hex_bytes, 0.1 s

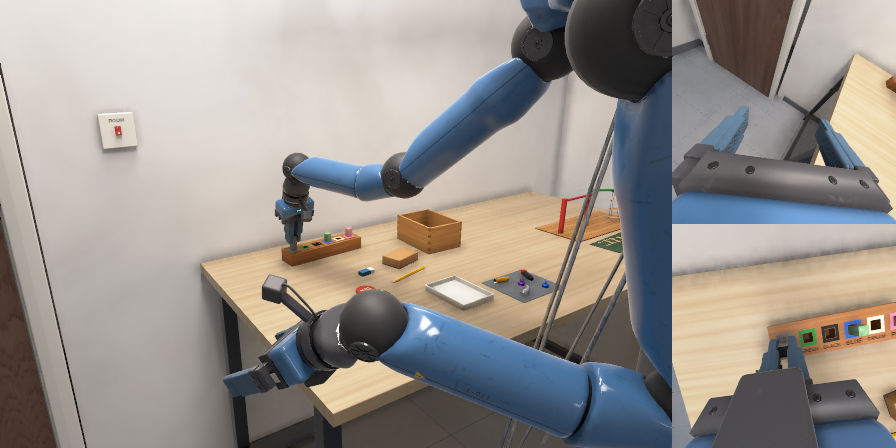R -131 454 1284, -13 94 31, 83 -7 55, 14. L -112 387 582, -66 54 53, 56 -12 82, 94. Base. Camera 530, -1 31 95, 100 2 0

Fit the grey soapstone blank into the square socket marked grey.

7FE81184E8477AC813E96800800800800800800000800800800
